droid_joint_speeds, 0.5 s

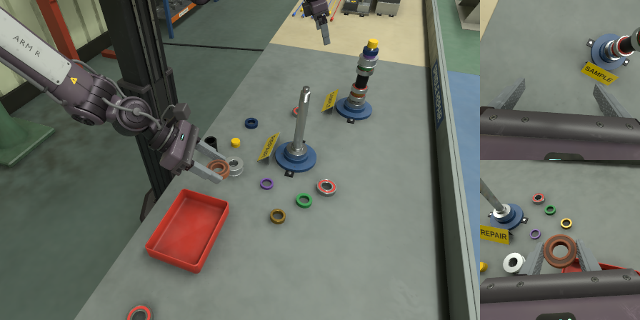R joints 39 83 -112 113 30 -8 -119, 368 -300 971, 70 32 -64, 42 -91 0, 50. L joints -17 -1 9 121 49 -83 -29, 379 363 1021, 30 17 -94, 50 -87 0, 110. Torso joints 946. Base. Camera 648 -691 1477, -35 61 -71, 88 48 -1

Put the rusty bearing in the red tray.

[-0.15, -0.21, -0.29, -0.58, 0.52, 0.09, 0.42, 0.64, 0.00, 0.00, 0.00, 0.00, 0.00, 0.00, 0.00, 0.00, -0.001, 0.000, 0.000, 0.000]
